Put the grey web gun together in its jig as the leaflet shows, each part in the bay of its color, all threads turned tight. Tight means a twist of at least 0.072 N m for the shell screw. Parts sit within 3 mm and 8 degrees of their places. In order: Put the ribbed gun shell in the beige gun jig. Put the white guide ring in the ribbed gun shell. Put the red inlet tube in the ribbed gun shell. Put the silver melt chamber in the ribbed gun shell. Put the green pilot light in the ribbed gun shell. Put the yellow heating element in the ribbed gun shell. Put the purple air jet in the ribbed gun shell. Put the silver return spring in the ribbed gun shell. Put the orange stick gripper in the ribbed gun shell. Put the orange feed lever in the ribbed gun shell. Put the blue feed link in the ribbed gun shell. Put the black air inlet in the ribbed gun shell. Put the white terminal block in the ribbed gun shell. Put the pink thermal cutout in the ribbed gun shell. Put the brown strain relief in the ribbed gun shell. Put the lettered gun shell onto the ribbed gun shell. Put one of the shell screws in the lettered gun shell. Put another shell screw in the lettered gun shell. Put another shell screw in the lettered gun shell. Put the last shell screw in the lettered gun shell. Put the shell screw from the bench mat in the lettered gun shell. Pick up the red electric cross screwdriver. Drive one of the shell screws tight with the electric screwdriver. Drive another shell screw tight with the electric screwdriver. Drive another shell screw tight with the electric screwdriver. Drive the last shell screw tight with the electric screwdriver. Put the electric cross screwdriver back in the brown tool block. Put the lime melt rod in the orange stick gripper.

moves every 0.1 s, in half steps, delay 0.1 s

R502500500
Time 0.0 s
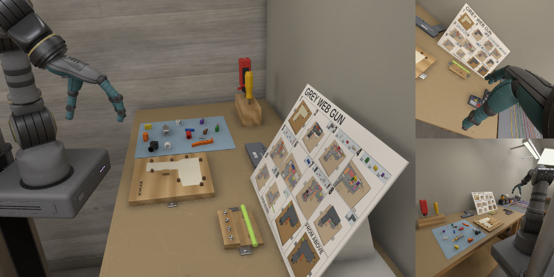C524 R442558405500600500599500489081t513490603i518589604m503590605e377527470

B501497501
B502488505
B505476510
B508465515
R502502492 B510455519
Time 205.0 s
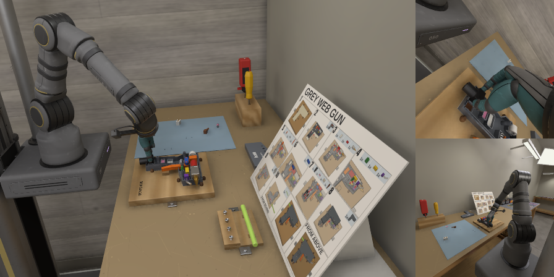C524 R447624489505600500489501599011t513522605i513554606m506538553e395532495

hold
Rt501504499i501495499
Rt500501500i500499500
Rt500499500i500501500
Rt500498500i500502500
Rt500498500i500502500
Rt500497500i500503500
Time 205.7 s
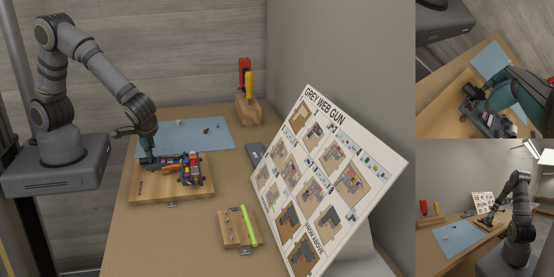C524 R447624489505600500489501599014t513520605i513556606m506538553e395532495

Rt500497500i500505500m500499504
Rt500499500m500500505
Rm500500505
Rm499500505
Rm499499504
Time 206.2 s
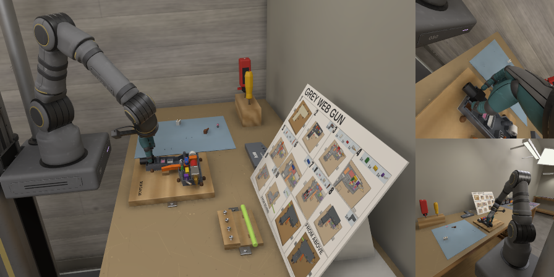C524 R447624489505600500489501599019t513518605i513561606m506537558e395532495

Ri500499500m500499504
R502488504502502500500m500500502
R506468510502506500500
R517458536500522500500
R532460575500546502500
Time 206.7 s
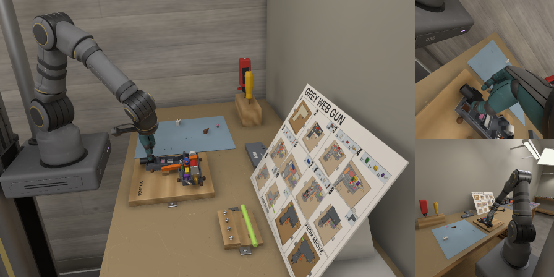C524 R447621490505600501491500600018t513518605i513561606m505537562e394532495

R547468611500566502500t500503499i500495499
R556474632500580502500t500507499i501491498m500500499
R556476642502584502500t500502500i500497499m500500501
R554480647502588502500t500504499i500496499m500500499
R546484647502590502500t500499501i500503501m500500501
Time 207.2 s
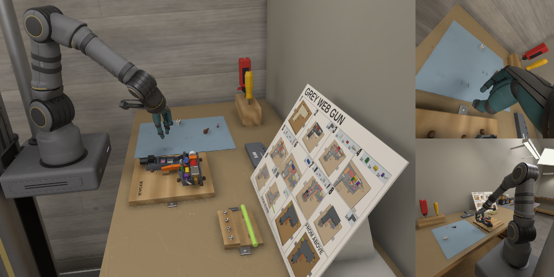C524 R457615514503600498540501592011t513522604i513555605m505537562e385528505

R536492643502590502500i500503501
R524496631502582500500
R513500606504568498500t500499500
R506502584504552496500
R502504568502542498500
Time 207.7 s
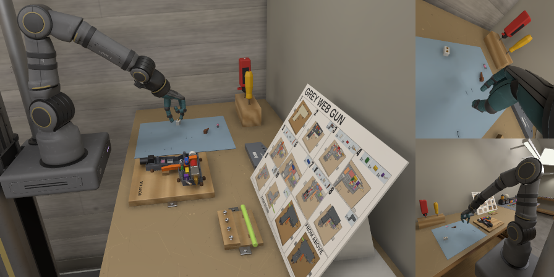C524 R463614540500600497584502555013t513521605i513558606m505537562e377526512

R500504562502538500500
R500504560502538500500
R498506560504538500500
R496508562504540500500
R496508560502540498500
